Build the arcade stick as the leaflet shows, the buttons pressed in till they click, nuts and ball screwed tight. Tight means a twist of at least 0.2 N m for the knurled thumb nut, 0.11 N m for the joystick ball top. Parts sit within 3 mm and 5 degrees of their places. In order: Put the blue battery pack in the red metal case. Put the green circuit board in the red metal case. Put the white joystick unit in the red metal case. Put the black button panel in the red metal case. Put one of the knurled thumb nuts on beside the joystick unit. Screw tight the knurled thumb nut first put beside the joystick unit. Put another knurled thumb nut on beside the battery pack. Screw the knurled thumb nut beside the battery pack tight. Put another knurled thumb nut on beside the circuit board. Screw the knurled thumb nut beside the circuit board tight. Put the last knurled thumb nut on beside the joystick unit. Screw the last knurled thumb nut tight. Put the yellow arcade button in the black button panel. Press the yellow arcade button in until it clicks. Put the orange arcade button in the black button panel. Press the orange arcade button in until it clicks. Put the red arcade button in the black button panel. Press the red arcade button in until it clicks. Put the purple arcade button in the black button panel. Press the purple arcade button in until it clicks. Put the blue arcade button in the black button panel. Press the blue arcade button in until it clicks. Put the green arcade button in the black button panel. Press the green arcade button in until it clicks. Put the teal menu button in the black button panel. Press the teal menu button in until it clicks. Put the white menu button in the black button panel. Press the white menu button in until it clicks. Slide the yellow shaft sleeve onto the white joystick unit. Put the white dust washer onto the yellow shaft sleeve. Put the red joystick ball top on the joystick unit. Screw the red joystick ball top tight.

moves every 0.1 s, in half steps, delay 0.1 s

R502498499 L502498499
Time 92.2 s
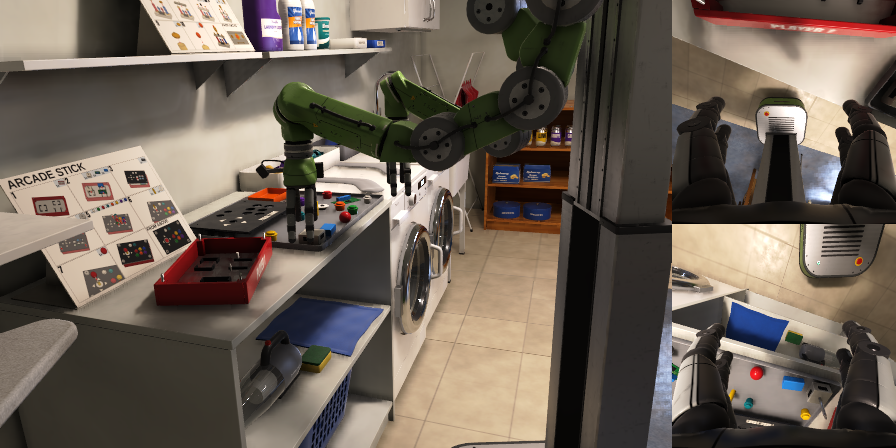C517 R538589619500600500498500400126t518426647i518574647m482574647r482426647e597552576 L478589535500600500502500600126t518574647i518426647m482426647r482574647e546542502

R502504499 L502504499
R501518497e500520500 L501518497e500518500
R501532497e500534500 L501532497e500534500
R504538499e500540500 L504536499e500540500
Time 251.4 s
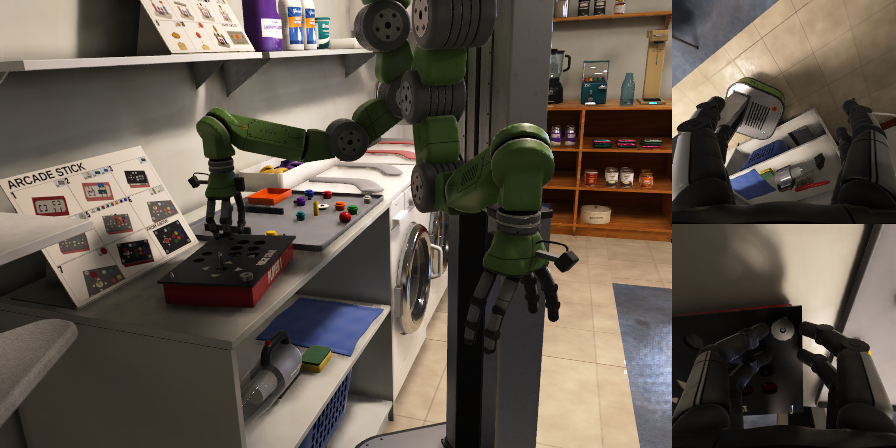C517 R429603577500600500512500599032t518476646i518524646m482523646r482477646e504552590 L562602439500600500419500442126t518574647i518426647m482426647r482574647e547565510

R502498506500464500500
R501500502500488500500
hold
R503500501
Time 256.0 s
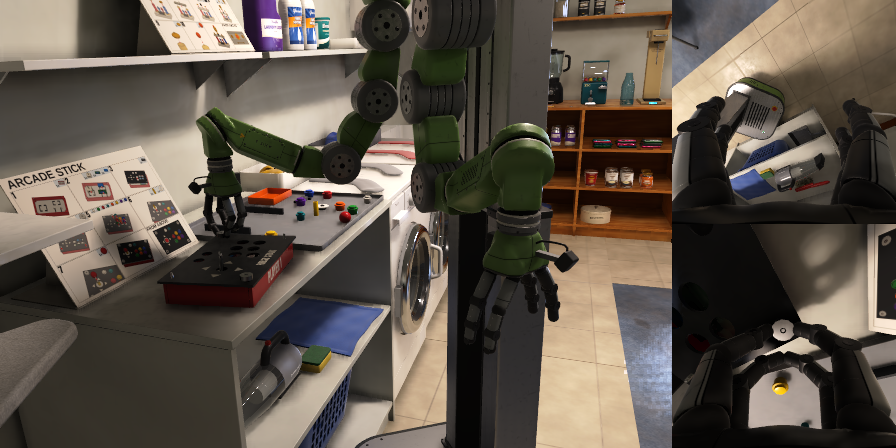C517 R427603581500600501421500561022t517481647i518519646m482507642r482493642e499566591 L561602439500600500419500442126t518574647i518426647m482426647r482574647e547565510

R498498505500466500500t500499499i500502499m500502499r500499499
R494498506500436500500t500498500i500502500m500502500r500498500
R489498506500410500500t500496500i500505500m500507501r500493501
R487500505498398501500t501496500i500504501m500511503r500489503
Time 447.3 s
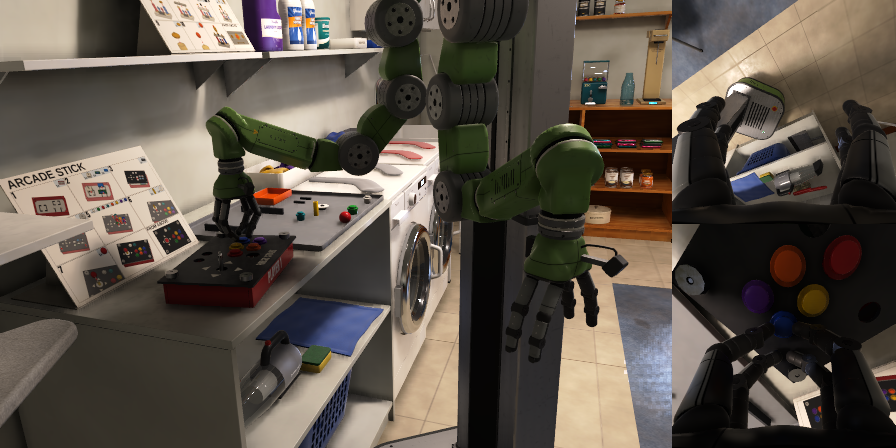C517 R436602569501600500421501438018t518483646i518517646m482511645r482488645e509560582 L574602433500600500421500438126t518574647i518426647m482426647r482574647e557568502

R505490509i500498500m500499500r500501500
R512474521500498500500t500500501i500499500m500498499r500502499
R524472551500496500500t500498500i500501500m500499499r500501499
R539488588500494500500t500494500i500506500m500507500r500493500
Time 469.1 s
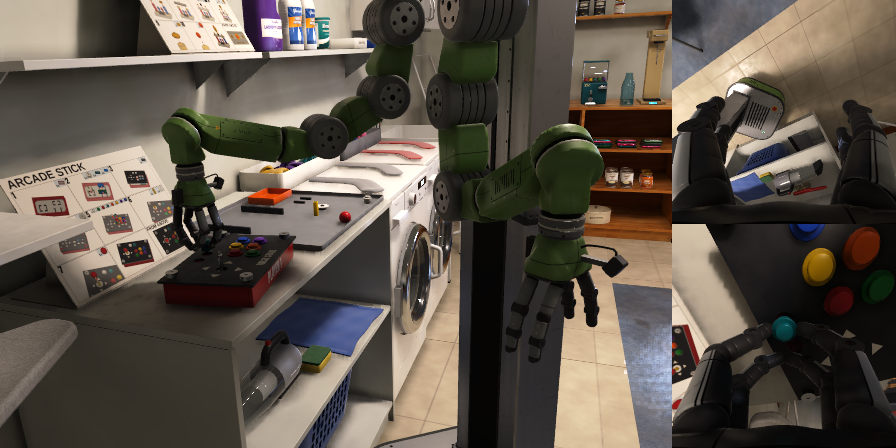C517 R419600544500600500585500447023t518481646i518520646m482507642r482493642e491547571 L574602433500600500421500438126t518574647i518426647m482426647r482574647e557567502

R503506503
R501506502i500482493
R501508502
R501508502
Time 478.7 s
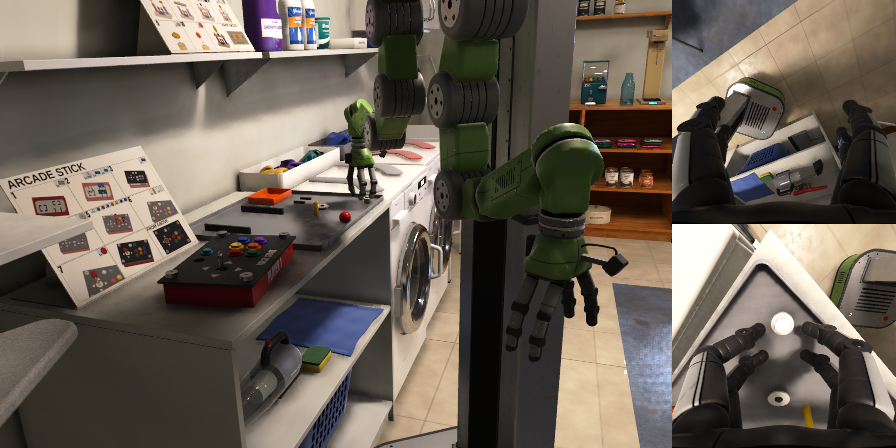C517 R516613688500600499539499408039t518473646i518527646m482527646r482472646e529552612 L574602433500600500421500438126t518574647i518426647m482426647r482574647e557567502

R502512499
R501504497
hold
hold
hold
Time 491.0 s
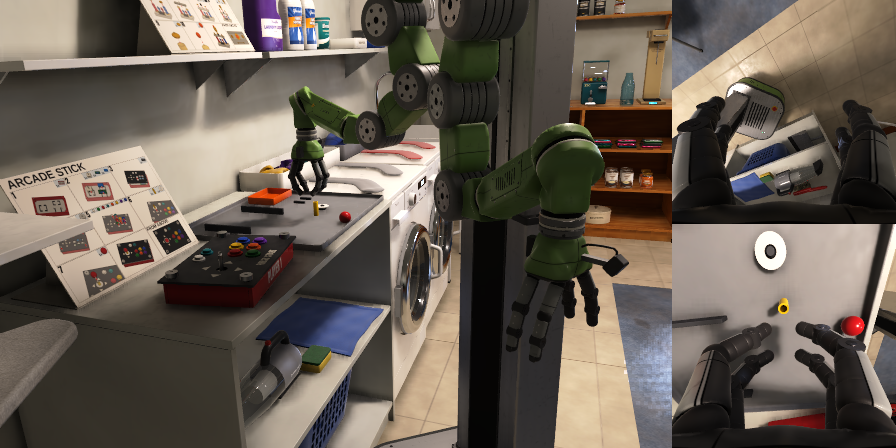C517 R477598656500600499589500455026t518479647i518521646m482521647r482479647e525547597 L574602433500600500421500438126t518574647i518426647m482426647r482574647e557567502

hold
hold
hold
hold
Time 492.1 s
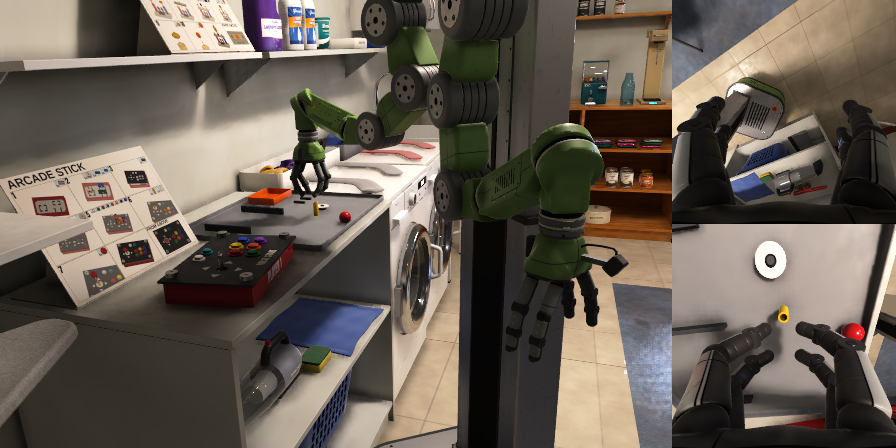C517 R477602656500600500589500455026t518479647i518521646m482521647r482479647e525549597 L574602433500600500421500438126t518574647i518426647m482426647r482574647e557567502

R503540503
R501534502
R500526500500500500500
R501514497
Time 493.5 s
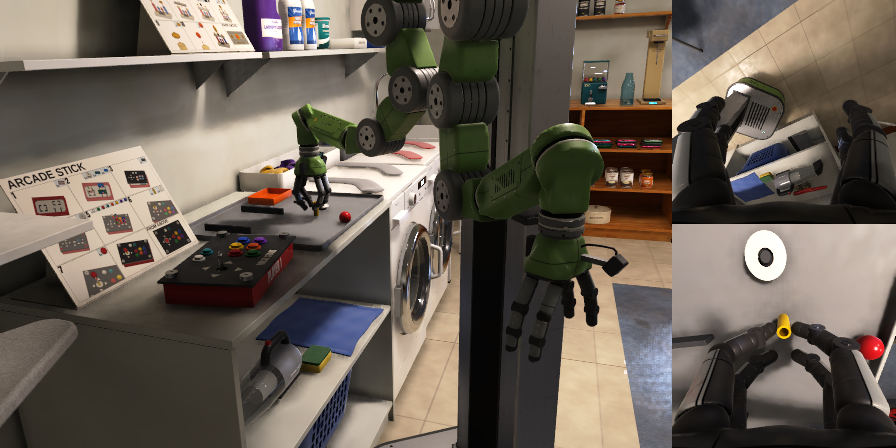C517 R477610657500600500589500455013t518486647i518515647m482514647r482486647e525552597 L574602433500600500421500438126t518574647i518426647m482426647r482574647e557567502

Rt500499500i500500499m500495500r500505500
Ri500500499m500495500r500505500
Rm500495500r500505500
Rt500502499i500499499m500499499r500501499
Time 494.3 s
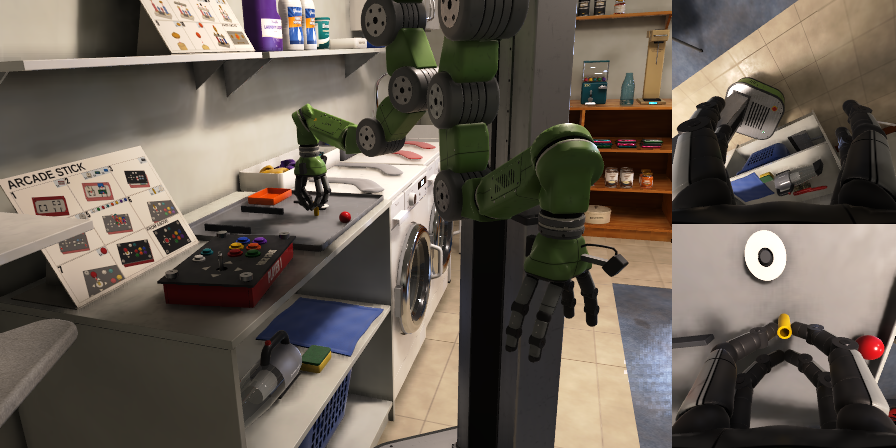C517 R477610657500600500589500455010t518488646i518514646m482506645r482494645e525552597 L574602433500600500421500438126t518574647i518426647m482426647r482574647e557567502

R499488496m500488494
R495466487
R481458464
R459468432500498500500
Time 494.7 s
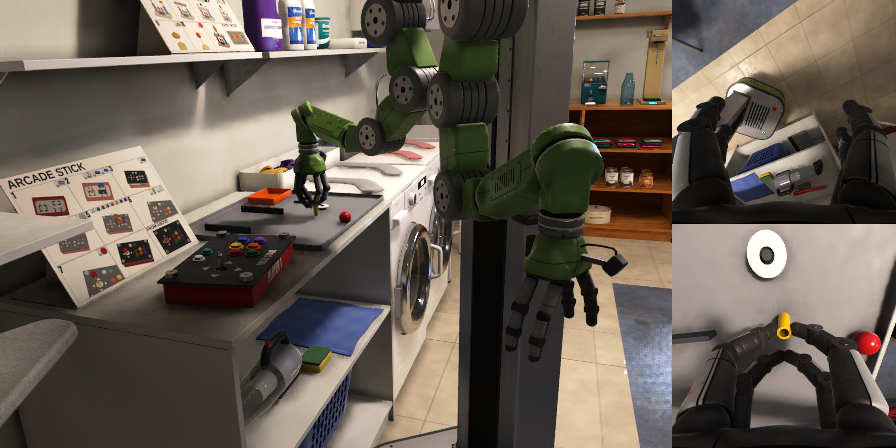C517 R476606655500600500589500455010t518488647i518513646m482505645r482494646e526550596 L574602433500600500421500438126t518574647i518426647m482426647r482574647e557567502

R441478408
R432482401498498501500
R429482400498498501500
R435482398498498501500
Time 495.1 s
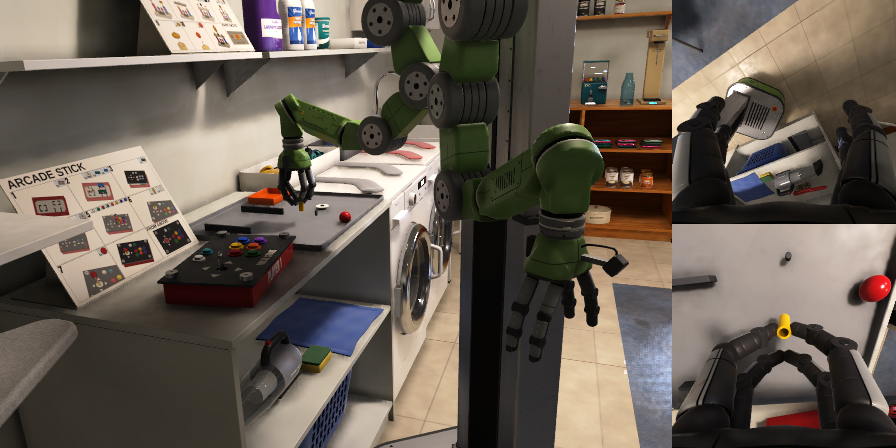C517 R463601635500600500590500456010t518488647i518513646m482505645r482494646e525550592 L574602433500600500421500438126t518574647i518426647m482426647r482574647e557567502

R444482393
R454484387498498501500
R464484383
R471482381498498501500
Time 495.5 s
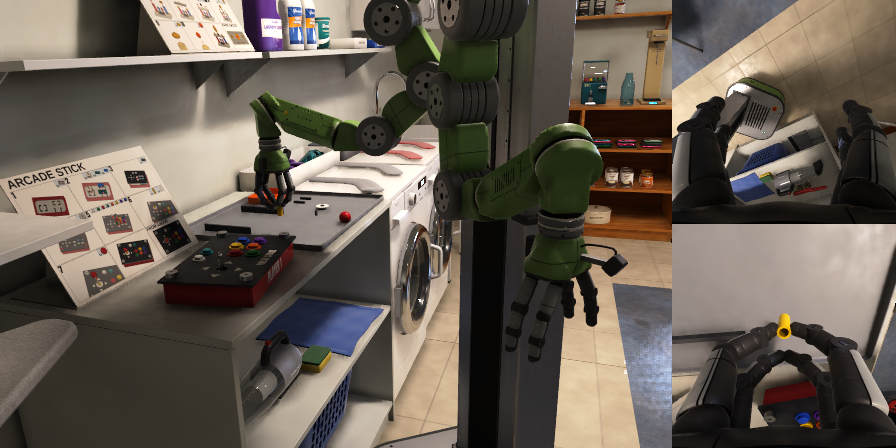C517 R452597611501600501590500457010t518488647i518513646m482505645r482494646e524550589 L574602433500600500421500438126t518574647i518426647m482426647r482574647e557567502

R481480379
R489480377496498501500
R492482378
R488482379498498501500
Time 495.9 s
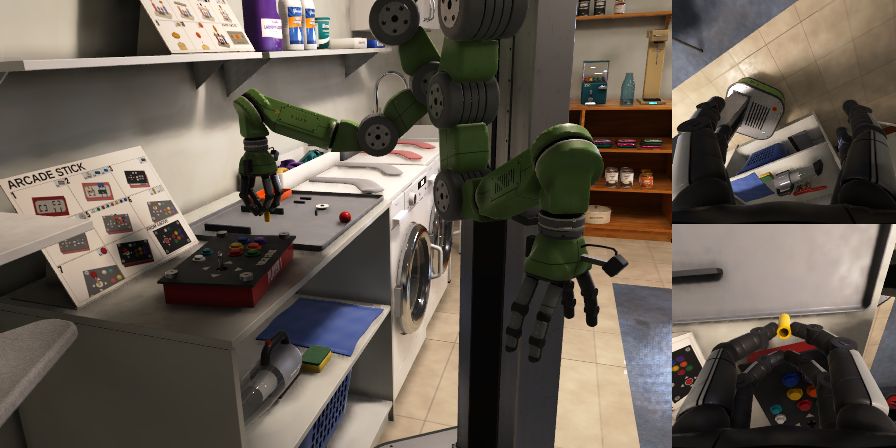C517 R448593585500600501591500459010t518488647i518513646m482505645r482494646e522550586 L574602433500600500421500438126t518574647i518426647m482426647r482574647e557567502

R481480379498498501500
R476480381498498501500
R472482383498496501500
R469480381
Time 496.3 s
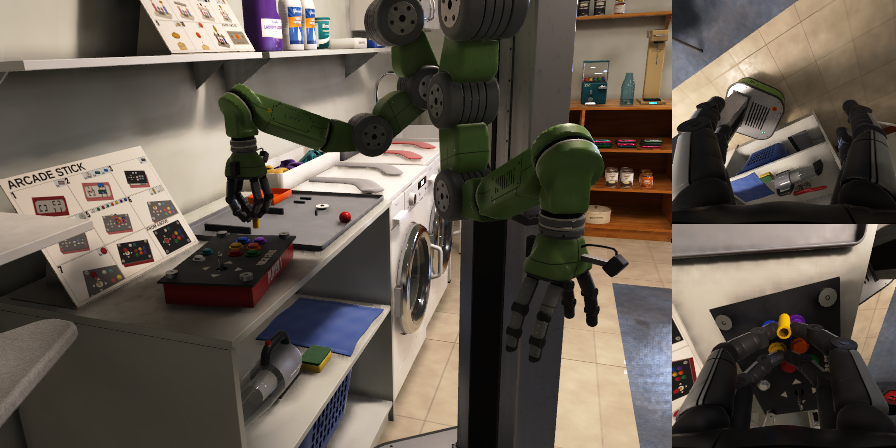C517 R444589559500600501592501460010t518488647i518513646m482505645r482494646e513548579 L574602433500600500421500438126t518574647i518426647m482426647r482574647e557567502

R469480381
R469480381496498501500
R471480385
R473480391498498501500
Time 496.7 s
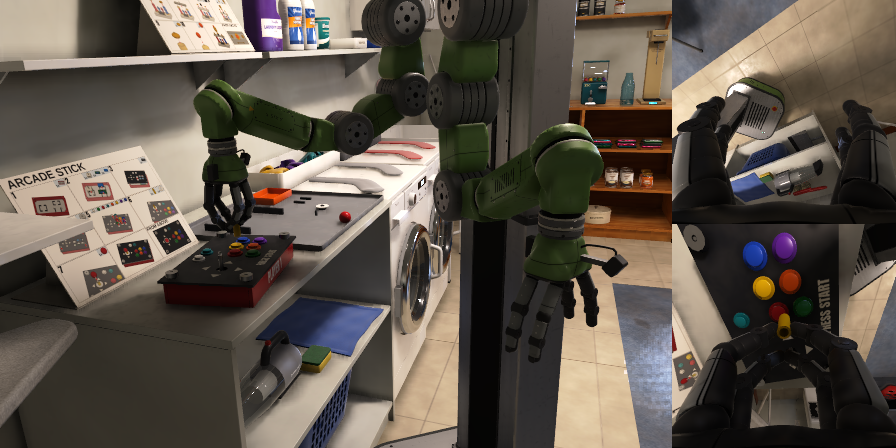C517 R437585533500600501592500462010t518488647i518513646m482505645r482494646e500544567 L574602433500600500421500438126t518574647i518426647m482426647r482574647e557567502

R477488410498498501500
R483504440
R491514469
R497508491
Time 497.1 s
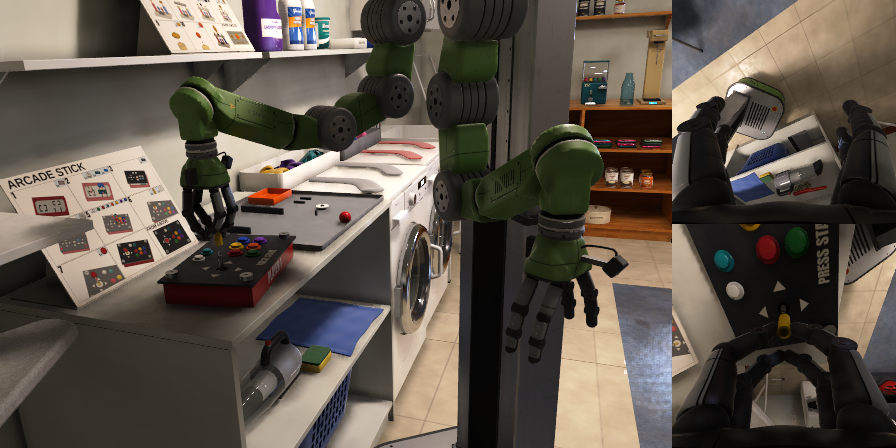C517 R432585515500600501593500463010t518488647i518513646m482505645r482494646e493541558 L574602433500600500421500438126t518574647i518426647m482426647r482574647e557567502

hold
R501498504
hold
hold
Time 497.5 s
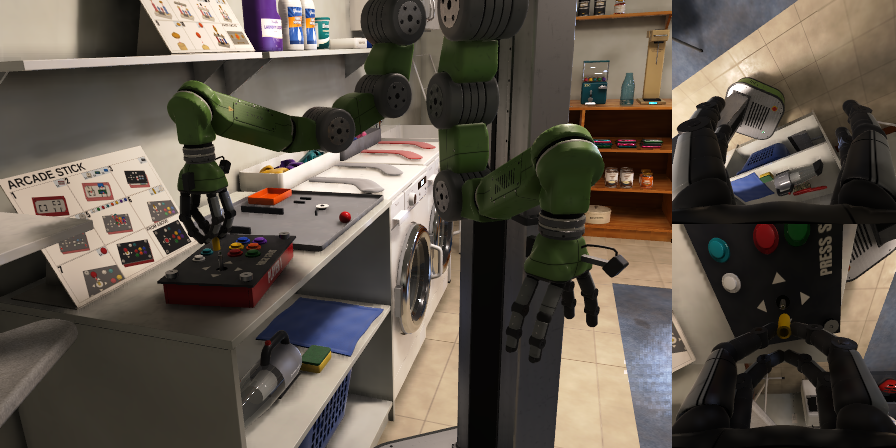C517 R432586515500600500593500463010t518488647i518513646m482505645r482494646e493542558 L574602433500600500421500438126t518574647i518426647m482426647r482574647e557567502

hold
hold
hold
hold
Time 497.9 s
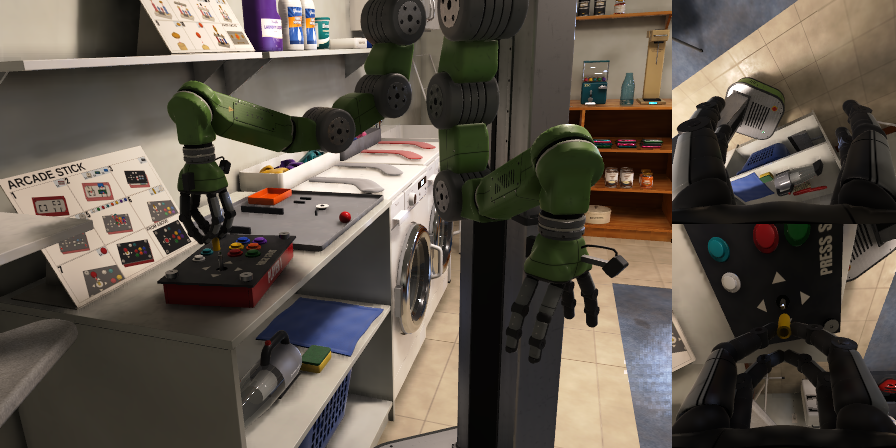C517 R432586515500600500593500463010t518488647i518513646m482505645r482494646e493542558 L574602433500600500421500438126t518574647i518426647m482426647r482574647e557567502

hold
R501498504
R502498506
hold
hold
R503498501
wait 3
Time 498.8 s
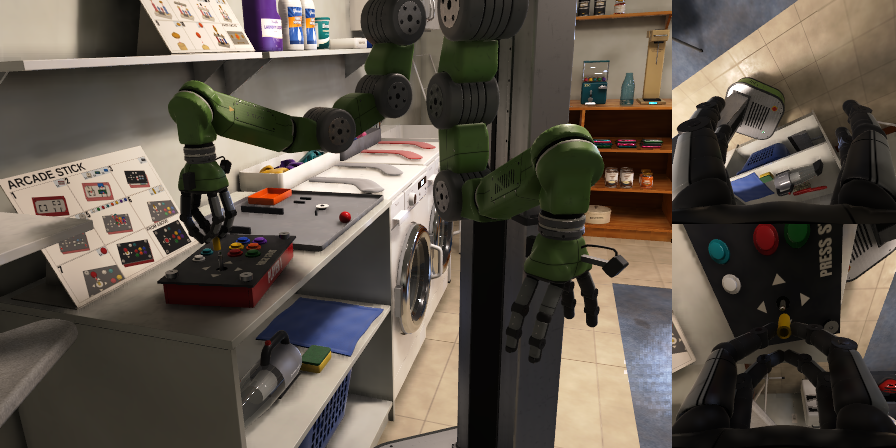C517 R432586516500600500593500463010t518488647i518513646m482505645r482494646e494542559 L574602433500600500421500438126t518574647i518426647m482426647r482574647e557567502

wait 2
R503500509
R503502516
R503504516
R503506514
R503506508
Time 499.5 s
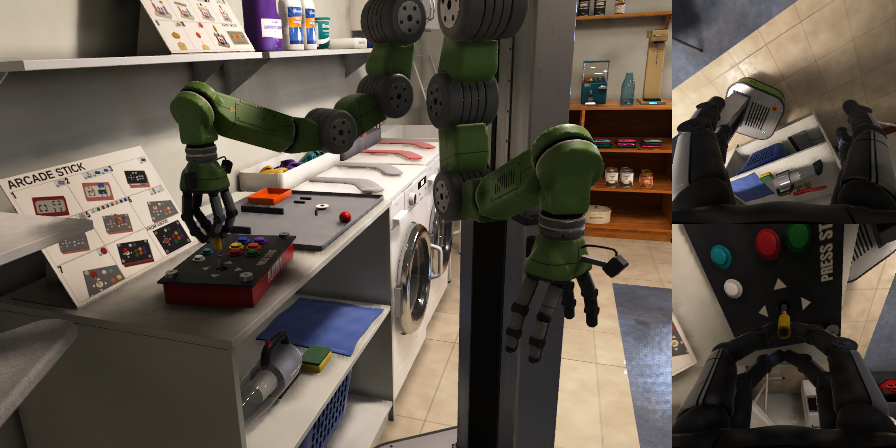C517 R433586518500600500593500463010t518488647i518513646m482505645r482494646e495543560 L574602433500600500421500438126t518574647i518426647m482426647r482574647e557567502

R501506504
R502506506494500502500
R503506508489500504500
R506506511485500505500
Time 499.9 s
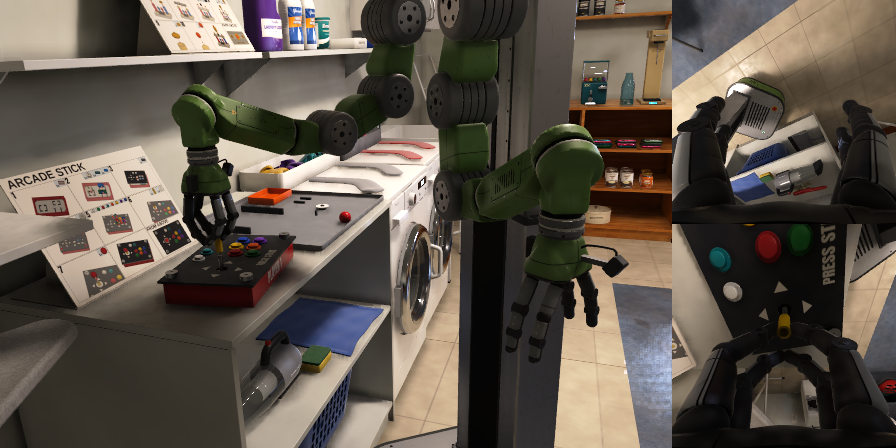C517 R433588519499600497593500463010t518488647i518513646m482505645r482494646e496545562 L574602433500600500421500438126t518574647i518426647m482426647r482574647e557567502

R506504511485500505500
R505506509489500504500
R505504507492500503500
R503502503
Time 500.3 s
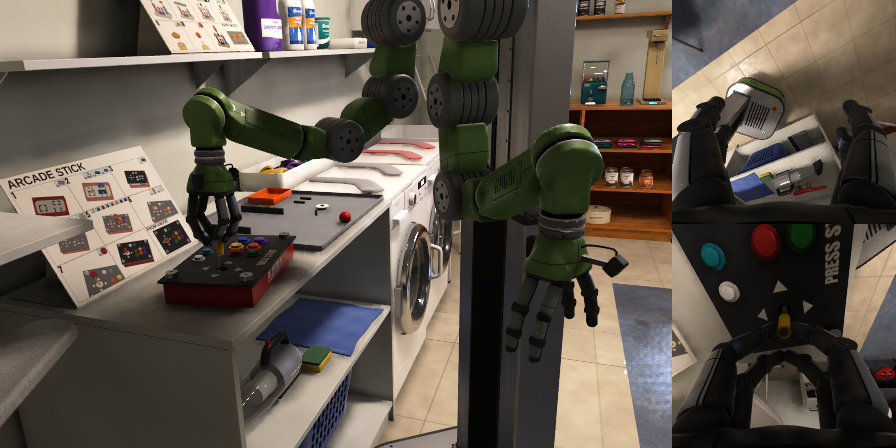C517 R433589520496599488593500463010t518488647i518513646m482505645r482494646e500549566 L574602433500600500421500438126t518574647i518426647m482426647r482574647e557567502

R500502500
R499502498
R501502496504500499500
R501502496509500497500
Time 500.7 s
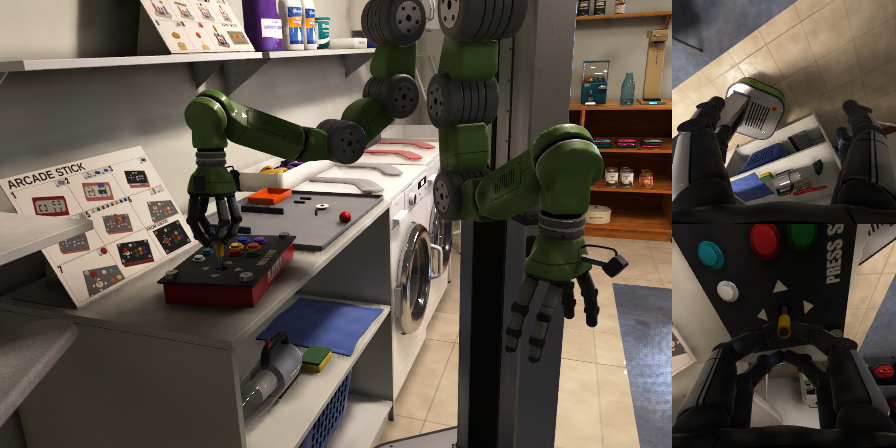C517 R433590520495599488593500463010t518488647i518513646m482505645r482494646e499549566 L574602433500600500421500438126t518574647i518426647m482426647r482574647e557567502

R499502496511500496500
R499502498508500497500
hold
hold
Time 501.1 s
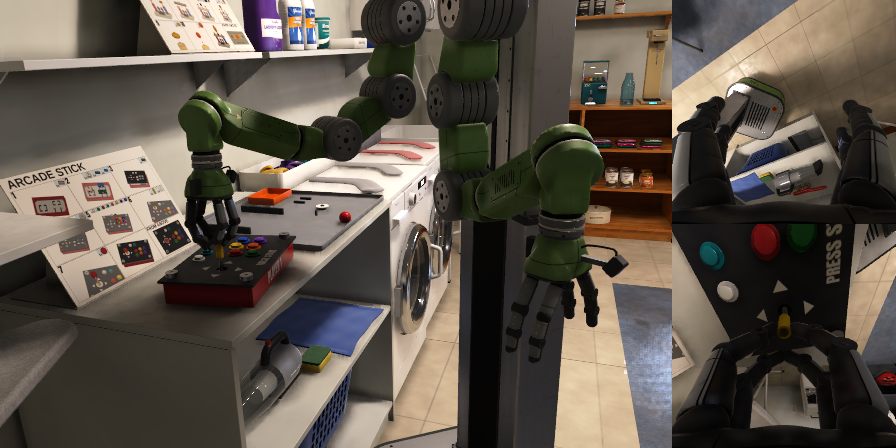C517 R433591519498600494593500463010t518488647i518513646m482505645r482494646e497547563 L574602433500600500421500438126t518574647i518426647m482426647r482574647e557567502

hold
R502502499508500497500
R501506497513500495500
R501510497
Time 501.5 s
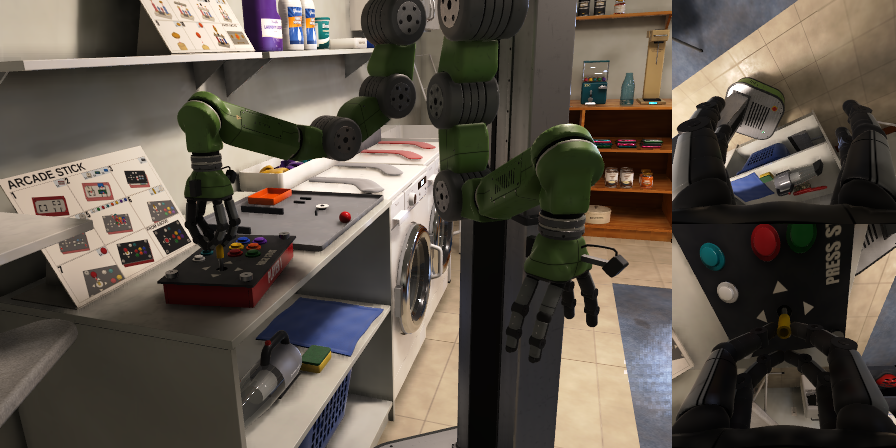C517 R433591519499600498593500463010t518488647i518513646m482505645r482494646e496546561 L574602433500600500421500438126t518574647i518426647m482426647r482574647e557567502

R502516499
R501522502
R501526504
R501526504
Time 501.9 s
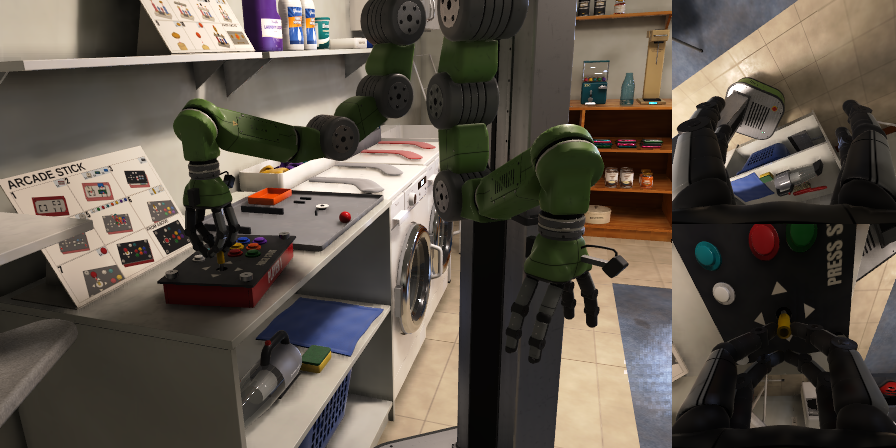C517 R433596518500600500593500463010t518488647i518513646m482505645r482494646e496547561 L574602433500600500421500438126t518574647i518426647m482426647r482574647e557567502

R501522502
R501516502
R503510501
R503504501
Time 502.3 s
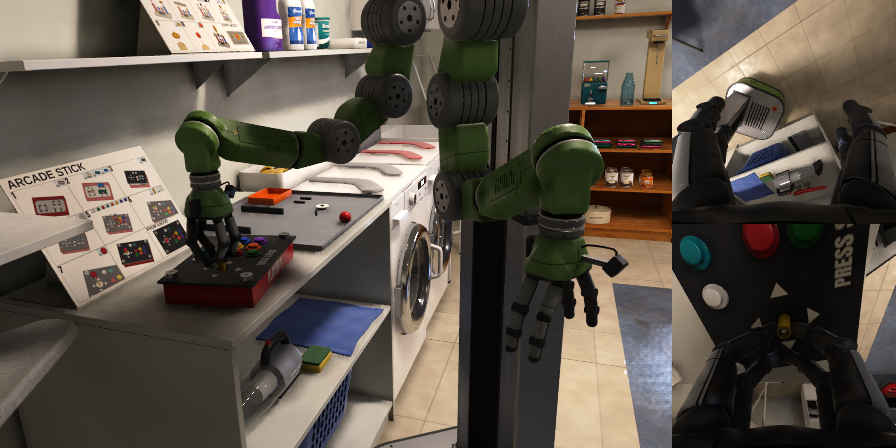C517 R433600519500600500593500463010t518488647i518513646m482505645r482494646e496549562 L574602433500600500421500438126t518574647i518426647m482426647r482574647e557567502

hold
hold
Rt500508497i500489496m500491496r500509496
R501496502t500503499i500496499m500497499r500503499
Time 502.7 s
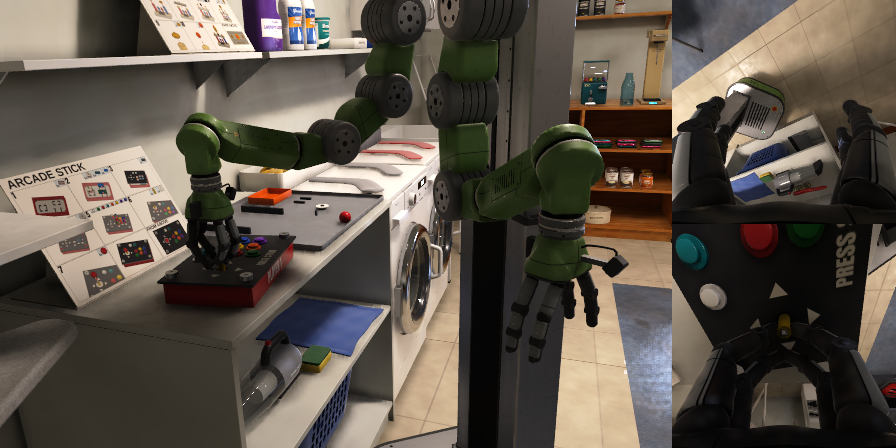C517 R433601518500600500593500463010t518488647i518513646m482506645r482494646e496549562 L574602433500600500421500438126t518574647i518426647m482426647r482574647e557567502

Rt500499500i500501500m500501500r500499500
R501492502t500499500i500501500m500501500r500499500
R501470504t500498500i500502500m500502500r500498500
R504450511t500498500i500502500m500502500r500498500
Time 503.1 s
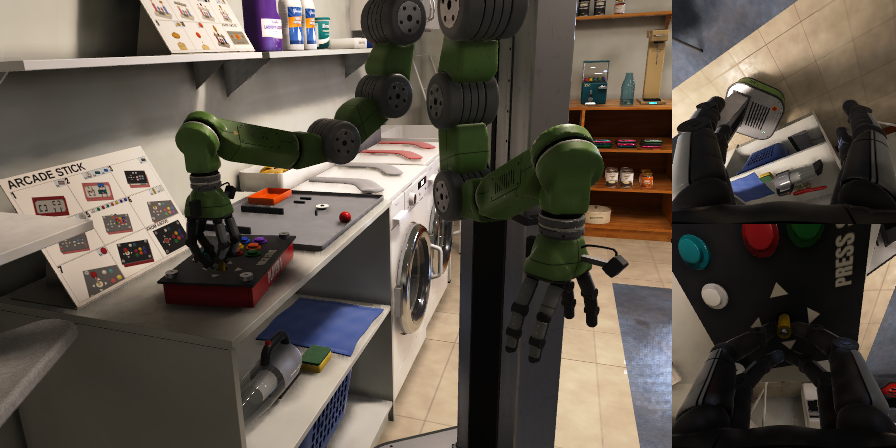C517 R433598519500600500593500463014t518486647i518516647m482508646r482492646e496548561 L574602433500600500421500438126t518574647i518426647m482426647r482574647e557567502

R512450547t500495500i500505500m500507500r500493500
R521464584t500490500i500511500m500515501r500485501
R527486609t500489500i500512500m500517501r500483501e545502556 Le500502500
R529504621i500507500
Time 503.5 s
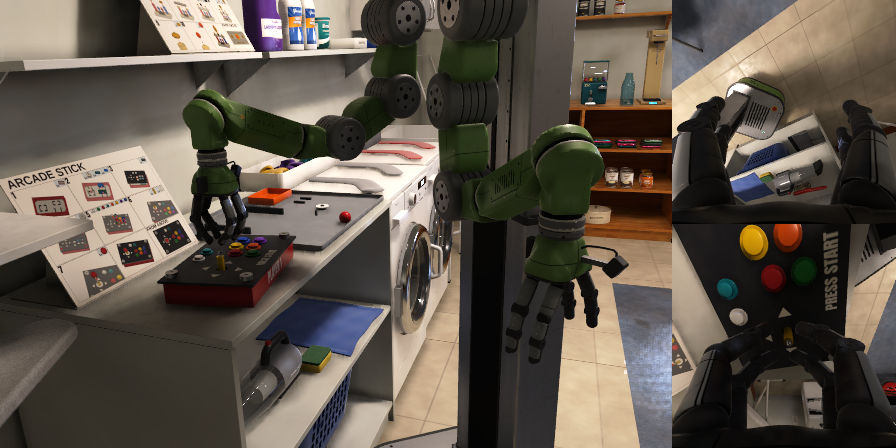C517 R437590537499600499593500463036t518475647i518527647m482523647r482477647e502548570 L574602433500600500421500438126t518574647i518426647m482426647r482574647e557567502

R531512625i500502500
R529512626
R528512624
R530512623
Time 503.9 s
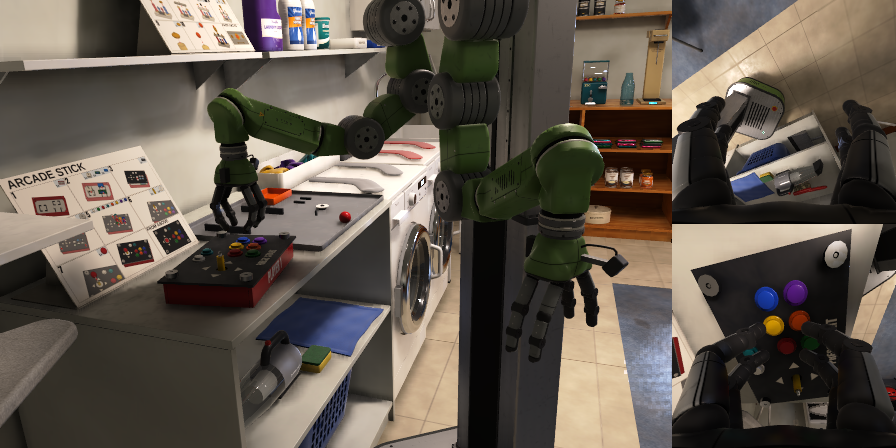C517 R442592561499600499593500463039t518473647i518527647m482527647r482473647e514550581 L574602433500600500421500438126t518574647i518426647m482426647r482574647e557567502

R528514624
R527514626
R521512626
R517512628
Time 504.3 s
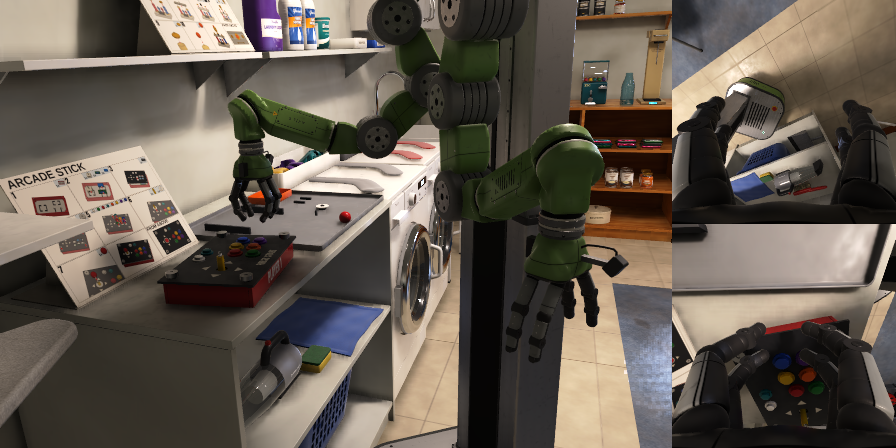C517 R448595587500600499593500463039t518473647i518527647m482527647r482473647e522551587 L574602433500600500421500438126t518574647i518426647m482426647r482574647e557567502

R517514628
R522514626
R532512622
R542510621
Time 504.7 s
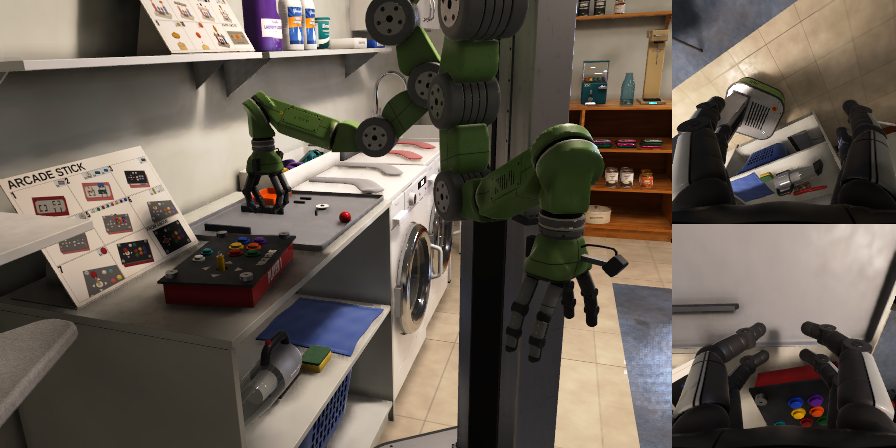C517 R452597614500600499593500463039t518473647i518527647m482527647r482473647e524550590 L574602433500600500421500438126t518574647i518426647m482426647r482574647e557567502

R553512617
R560512612
R568512610
R570512609
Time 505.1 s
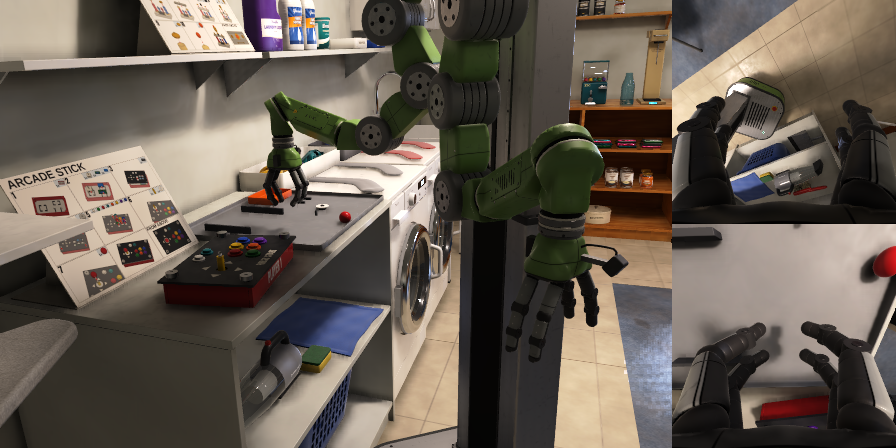C517 R464600638499600499593500463039t518473647i518527647m482527647r482473647e525550593 L574602433500600500421500438126t518574647i518426647m482426647r482574647e557567502

R564512611
R556512614
R549512610504498499500
R542510604
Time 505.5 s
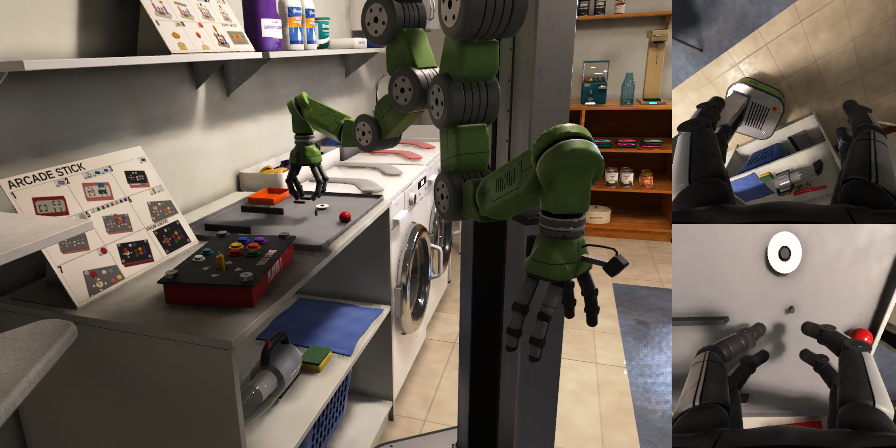C517 R478603665500600499593500463039t518473647i518527647m482527647r482473647e522549602 L574602433500600500421500438126t518574647i518426647m482426647r482574647e557567502

R533508582
R523504555
R514502529
hold
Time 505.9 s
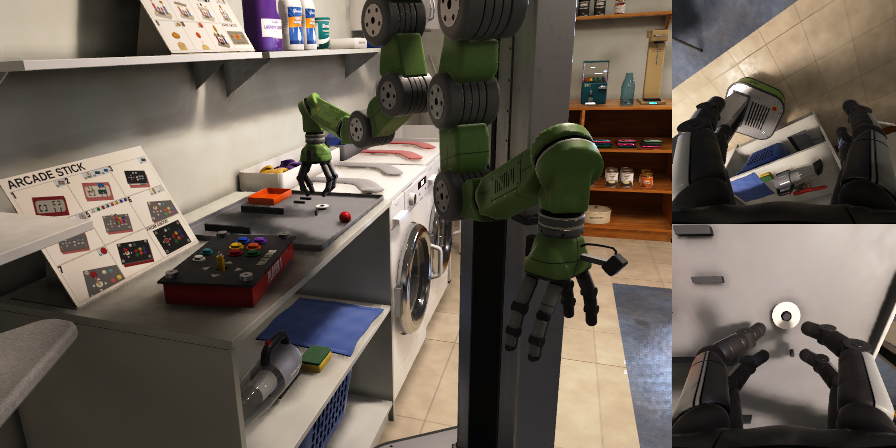C517 R482604676500600500593500463039t518473647i518527647m482527647r482473647e520548609 L574602433500600500421500438126t518574647i518426647m482426647r482574647e557567502

hold
hold
hold
hold
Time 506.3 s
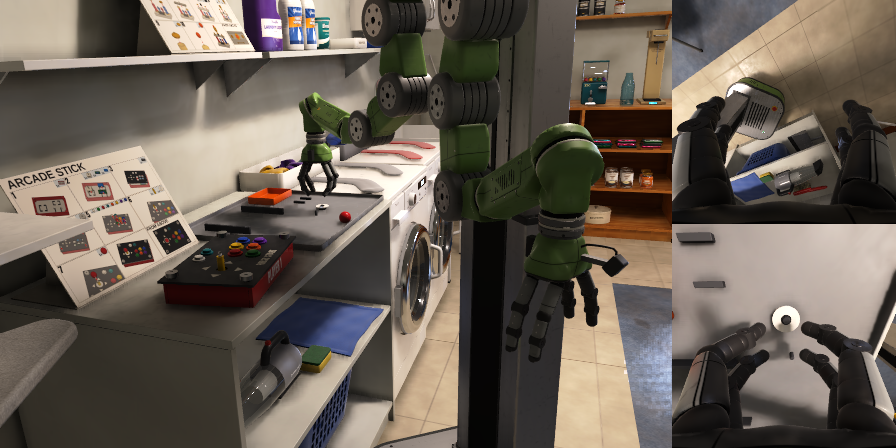C517 R482604675500600500593500463039t518473647i518527647m482527647r482473647e520548609 L574602433500600500421500438126t518574647i518426647m482426647r482574647e557567502

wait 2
R501500496
hold
R499498498
hold
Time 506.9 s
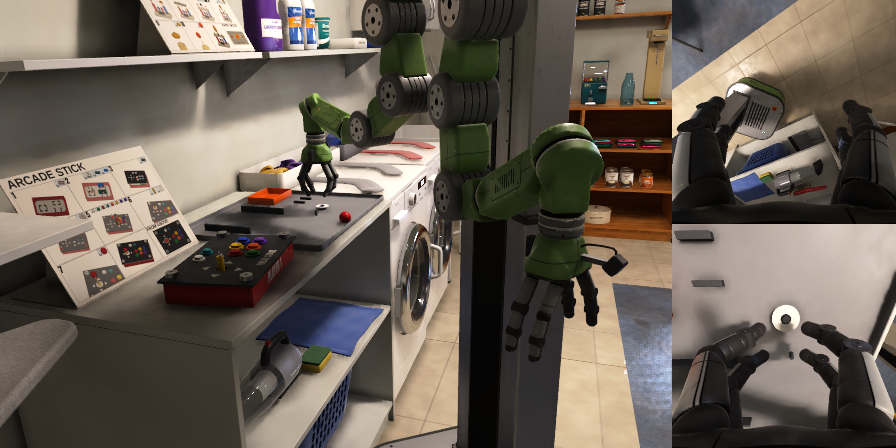C517 R481604675500600500593500463039t518473647i518527647m482527647r482473647e520549609 L574602433500600500421500438126t518574647i518426647m482426647r482574647e557567502

hold
R506518506500502500500
R510536511
R510544511
R508544510
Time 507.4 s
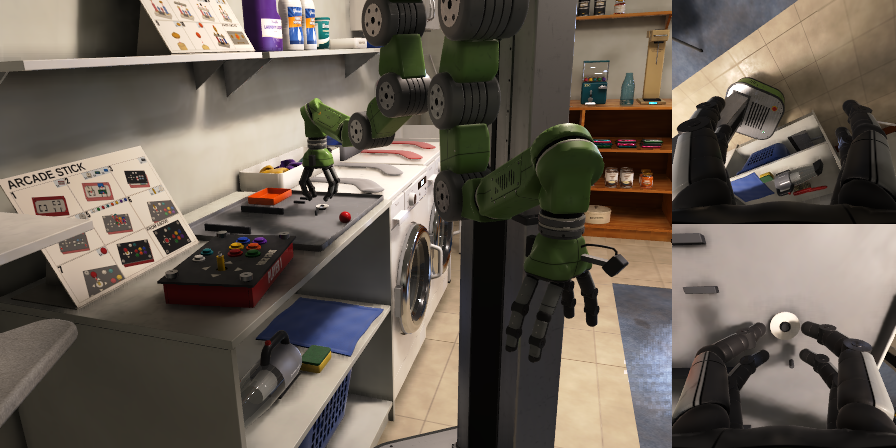C517 R483610677500600500593500463039t518473647i518527647m482527647r482473647e520550610 L574602433500600500421500438126t518574647i518426647m482426647r482574647e557567502

R506538504
R503526501
R502514499
hold
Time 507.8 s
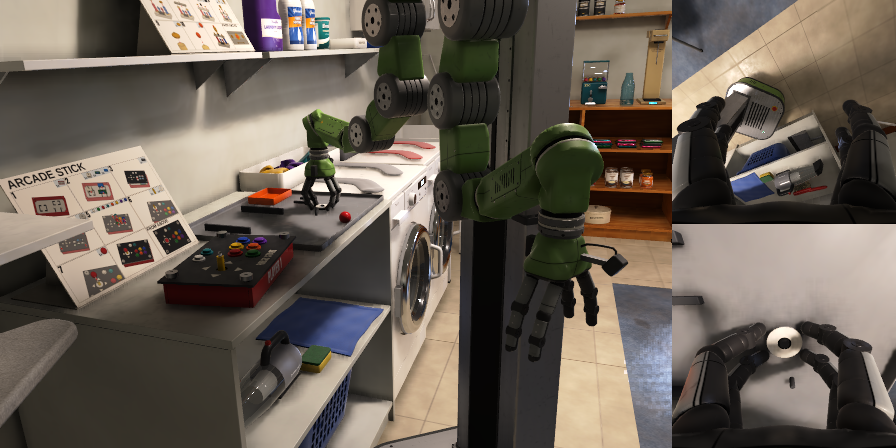C517 R483616678500600500593500463039t518473647i518527647m482527647r482474647e520552611 L574602433500600500421500438126t518574647i518426647m482426647r482574647e557567502

Rr500499500
hold
hold
Rt500507500i500494500m500494500r500506500
Rt500512500i500489500m500489500r500511500
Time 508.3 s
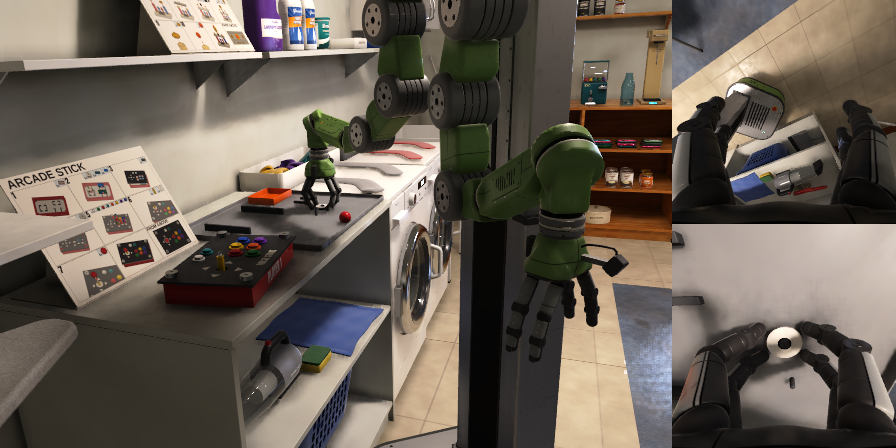C517 R483616678500600500593500463032t518477647i518524647m482524647r482476647e520552610 L574602433500600500421500438126t518574647i518426647m482426647r482574647e557567502

Rt500513500i500488500m500488500r500512500
Rt500506500i500493500m500493500r500507500
R501504497t500503498i500496498m500495498r500504498
Rt500506497i500491496m500489496r500508496
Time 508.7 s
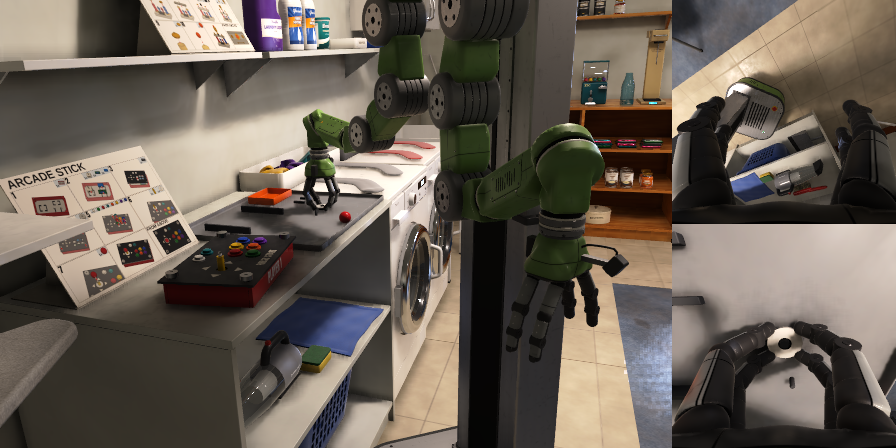C517 R483616678500600500593500463020t519483648i518519647m482520647r482481647e520552610 L574602433500600500421500438126t518574647i518426647m482426647r482574647e557567502

Rt500510495i500486494m500484494r500514494
hold
R499490492i500490496m500487495r500511496
R493468481
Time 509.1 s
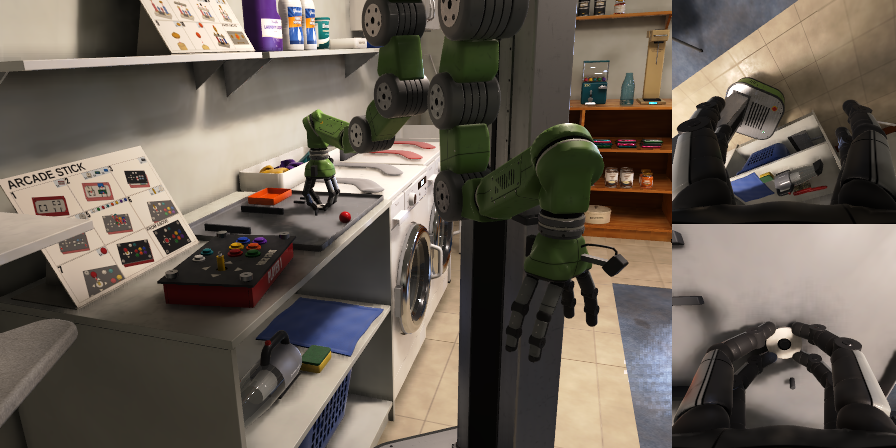C517 R483616677500600500593500463016t520484646i518516645m482517646r482484645e521552610 L574602433500600500421500438126t518574647i518426647m482426647r482574647e557567502

R482458453
R466468414
R454478387
R449482378
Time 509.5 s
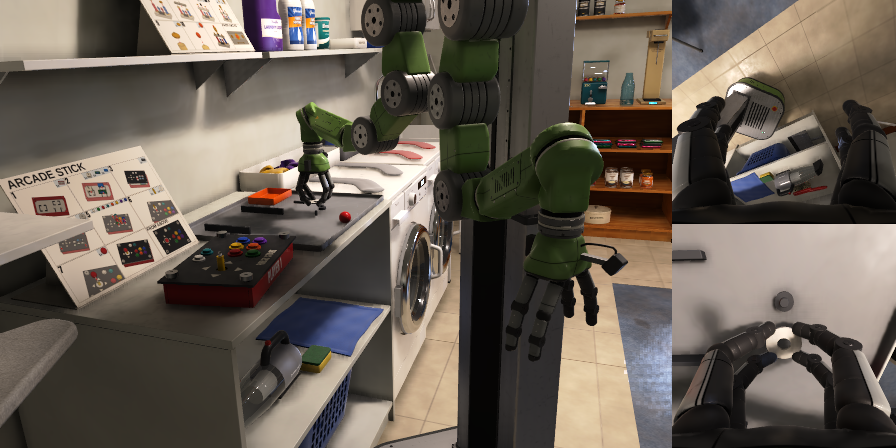C517 R476609661500600501593500463017t520484646i518517645m482517646r482484645e523552600 L574602433500600500421500438126t518574647i518426647m482426647r482574647e557567502

R445484379
R438484382
R433484386
R432484388
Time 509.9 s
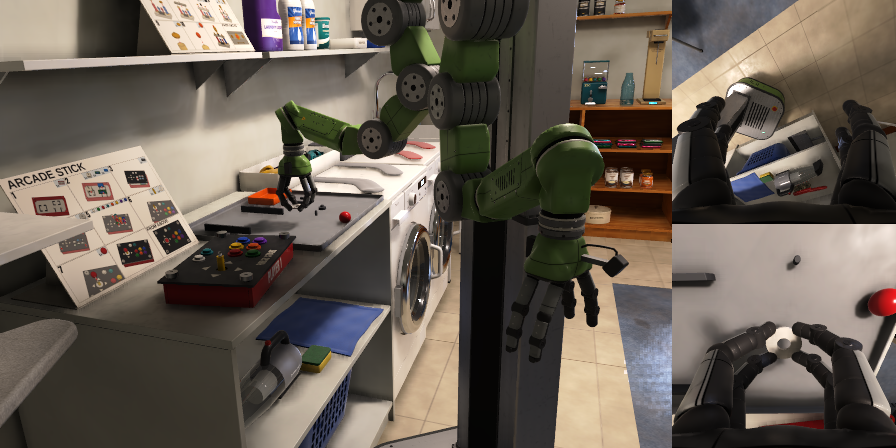C517 R464605636500600501593500463017t520484646i518517645m482516646r482484645e526553592 L574602433500600500421500438126t518574647i518426647m482426647r482574647e557567502

R435484385496500501500t498508497i501488496m501489496r501511496
R443484380
R456484373e494494487
R466484370
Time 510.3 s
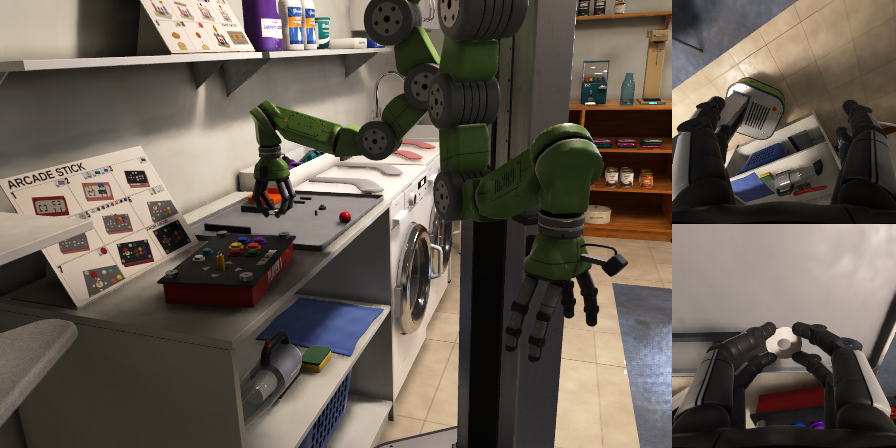C517 R451602610500600501593500463017t519484646i518517645m482517646r482484645e524552589 L574602433500600500421500438126t518574647i518426647m482426647r482574647e557567502

R476482369
R484482368
R486482367
R482484369
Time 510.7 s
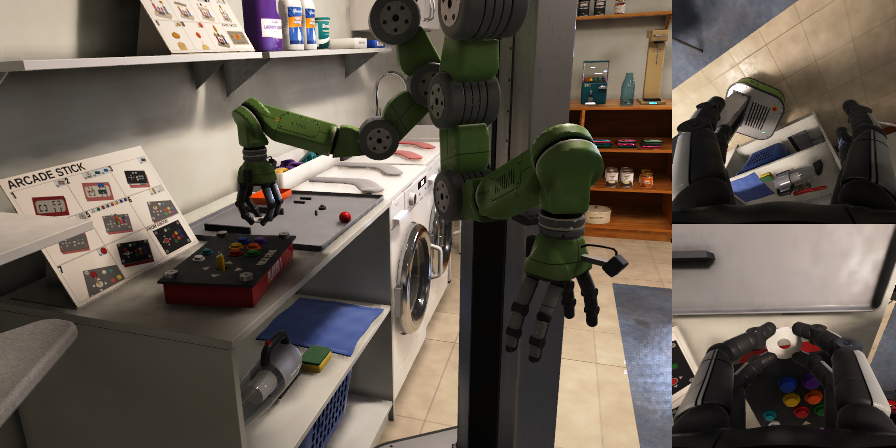C517 R447599582500600501593501463017t519484646i518517645m482517646r482484645e522552586 L574602433500600500421500438126t518574647i518426647m482426647r482574647e557567502

R476484369
R472482370i501489496m501488496r501511496
R474482369i501489496m501488496r501511496
R472482370i501488496m501488495r501511496
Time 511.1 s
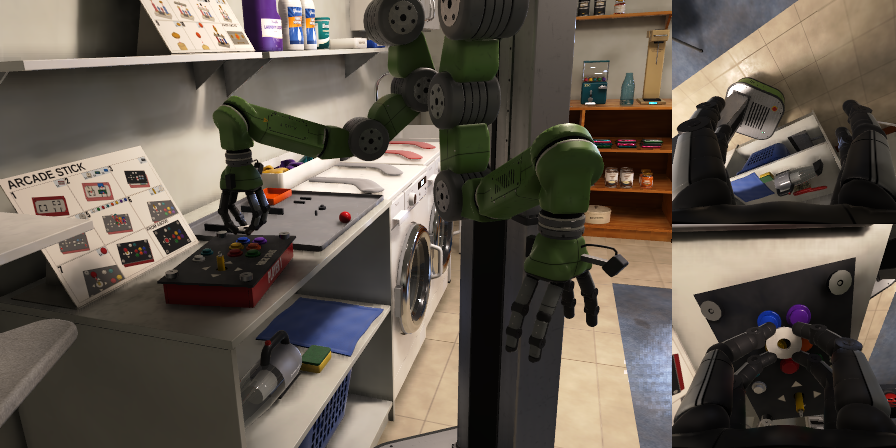C517 R441595554500600501593500463017t519484646i518517645m482517646r482484645e511550579 L574602433500600500421500438126t518574647i518426647m482426647r482574647e557567502

R472482372i501488496m501488495r501511496
R476480375i501488496m501488495r501511496
R481490397i501489496m501488496r501511496
R486506429i501489496m501488496r501511496
